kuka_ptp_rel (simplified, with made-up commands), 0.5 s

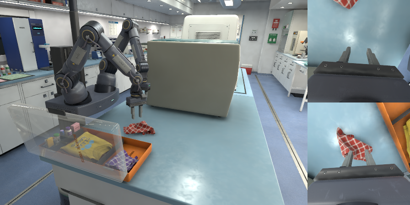R joints -13 44 0 103 -30 42 70, 459 -110 117, 0 0 -100, -55 -84 0, 37. L joints -17 32 -7 121 -23 32 -59, 376 130 131, 0 -7 -100, -100 0 0, 50. Torso joints 595. Base. Camera 932 -1031 579, -35 87 -34, 93 38 2

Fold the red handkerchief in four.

R: PTP_REL {A1 -3.33, A2 -3.01, A3 -4.17, A4 6.64, A5 1.95, A6 -4.02, A7 17.16}
R: GRIP(35.2)
